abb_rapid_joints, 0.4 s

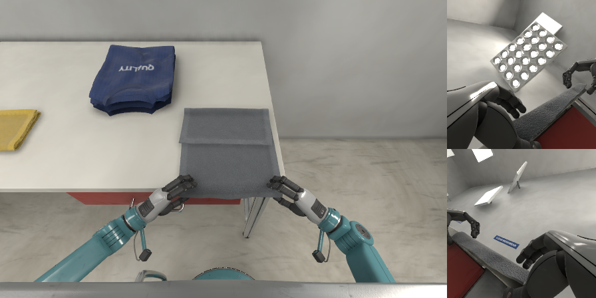R joints -9 13 1 81 130 -64 -124, 374 -145 791, 55 70 -45, 28 35 89, 44, tips 15 18 124, 21 77 125, 4 77 125. L joints -1 31 -34 83 -10 46 29, 376 101 789, 54 -70 -46, -28 36 -89, 52, tips 15 -14 124, 21 -80 125, 4 -82 125. Torso joints 318. Base. Head 0 56. Camera 135 0 1362, 56 0 -83, 0 -100 0
T_ROB_R: MoveAbsJ [-9.4,12.5,1.2,81.1,129.7,-63.9,-123.6], vmax, fine, tool0;
T_ROB_R: g_MoveTo 44.5;
T_ROB_R: Set_thumb [15.2,17.7,124.0];
T_ROB_R: Set_index [21.0,77.1,125.2];
T_ROB_R: Set_middle [3.9,77.2,124.9];
T_ROB_L: MoveAbsJ [-1.5,31.1,-34.0,82.7,-10.1,46.3,29.0], vmax, fine, tool0;
T_ROB_L: g_MoveTo 51.6;
T_ROB_L: Set_thumb [15.0,-14.3,124.2];
T_ROB_L: Set_index [21.3,-80.2,125.1];
T_ROB_L: Set_middle [3.7,-81.6,125.2];
Set_torso [318.5];
Set_base [0.0,0.0,0.0];
Set_head [0.1,56.0];

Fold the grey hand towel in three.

T_ROB_R: MoveAbsJ [-10.6,13.3,1.1,83.9,128.8,-61.9,-121.8], vmax, fine, tool0;
T_ROB_R: g_MoveTo 33.8;
T_ROB_R: Set_thumb [15.2,22.7,124.0];
T_ROB_R: Set_index [21.0,70.0,125.2];
T_ROB_R: Set_middle [3.9,72.8,124.9];
T_ROB_L: MoveAbsJ [-2.4,32.5,-33.8,85.6,-10.1,43.8,29.6], vmax, fine, tool0;
T_ROB_L: g_MoveTo 40.3;
T_ROB_L: Set_thumb [15.0,-19.3,124.2];
T_ROB_L: Set_index [21.3,-73.3,125.2];
T_ROB_L: Set_middle [3.7,-75.0,125.3];
